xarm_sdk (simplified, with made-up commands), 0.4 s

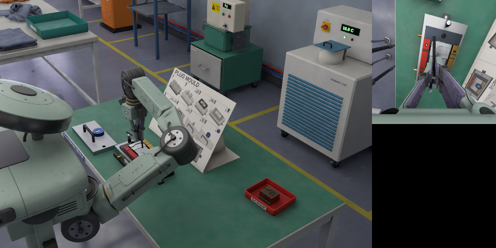R 573 289 136, 0 1 -100, 98 22 0, 5. Base. Camera -31 -950 984, 48 72 -50, 83 -56 0
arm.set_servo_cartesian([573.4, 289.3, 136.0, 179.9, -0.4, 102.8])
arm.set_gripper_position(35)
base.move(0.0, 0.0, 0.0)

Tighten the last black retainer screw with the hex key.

arm.set_servo_cartesian([585.0, 235.2, 133.0, 179.7, 0.1, 88.9])
arm.set_gripper_position(0)
